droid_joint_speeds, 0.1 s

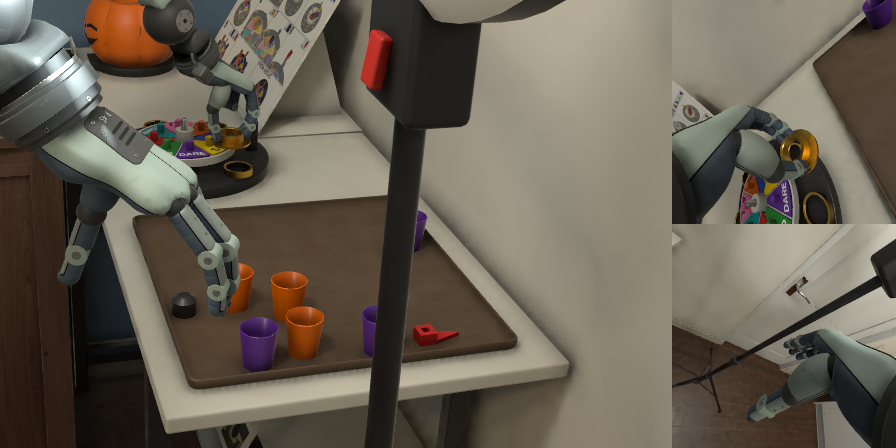R joints 156 -15 -73 107 -73 -24 -2, 426 -366 357, 0 0 -100, 100 0 0, 81, tips 13 -10 103, 18 89 104, 3 90 105, -11 90 102. L joints 160 23 -52 131 -10 17 -12, 329 508 110, 0 0 -100, -73 -68 0, 31, tips 12 -14 105, 20 -58 106, 5 -58 105, -9 -36 47. Torso joints 702. Base. Camera 583 -973 707, -6 90 -44, 99 9 6

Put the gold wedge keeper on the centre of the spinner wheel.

[0.01, 0.01, 0.00, -0.03, -0.01, -0.02, 0.02, 0.00, 0.000, 0.000, 0.000, 0.000, 0.000, 0.000, 0.000, 0.000, 0.000, 0.000, 0.000, 0.000, -0.24, 0.05, -0.99, -0.34, -1.04, -0.36, -0.39, 0.79, 0.000, 0.000, 0.000, 0.000, 0.000, 0.000, 0.000, 0.000, 0.000, 0.000, 0.000, 0.000, -0.008, 0.000, 0.000, 0.00]
